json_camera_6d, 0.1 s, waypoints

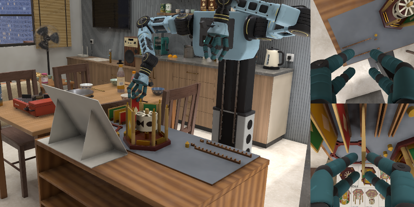R -112 -31 1814, -38 91 -15, 73 19 -66, 13, tips 19 -15 131, 19 15 131, -19 12 131, -19 -12 131. L 232 -188 1385, -17 97 17, -45 -23 86, 24, tips 19 20 131, 19 -20 131, -19 -20 131, -19 20 131. Base. Camera 590, 2 -97 -25
{"right": {"position": [-0.112, -0.031, 1.814], "rotation": [0.571, 0.359, 0.738, 0.728, 0.195, -0.657], "gripper": 0.013, "thumb": [0.019, -0.015, 0.131], "index": [0.019, 0.015, 0.131], "middle": [-0.019, 0.012, 0.131], "ring": [-0.019, -0.012, 0.131]}, "left": {"position": [0.232, -0.188, 1.385], "rotation": [-0.878, -0.070, -0.474, -0.448, -0.235, 0.863], "gripper": 0.024, "thumb": [0.019, 0.020, 0.131], "index": [0.019, -0.020, 0.131], "middle": [-0.019, -0.020, 0.131], "ring": [-0.019, 0.020, 0.131]}, "base": [0.000, 0.000, 0.000]}

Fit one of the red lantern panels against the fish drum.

{"right": {"position": [-0.113, -0.027, 1.813], "rotation": [0.647, 0.112, 0.754, 0.729, 0.197, -0.655], "gripper": 0.023, "thumb": [0.019, -0.020, 0.131], "index": [0.019, 0.020, 0.131], "middle": [-0.019, 0.018, 0.131], "ring": [-0.019, -0.018, 0.131]}, "left": {"position": [0.233, -0.188, 1.385], "rotation": [-0.879, -0.078, -0.471, -0.442, -0.236, 0.865], "gripper": 0.024, "thumb": [0.019, 0.019, 0.131], "index": [0.019, -0.019, 0.131], "middle": [-0.019, -0.020, 0.131], "ring": [-0.019, 0.019, 0.131]}, "base": [0.000, 0.000, 0.000]}
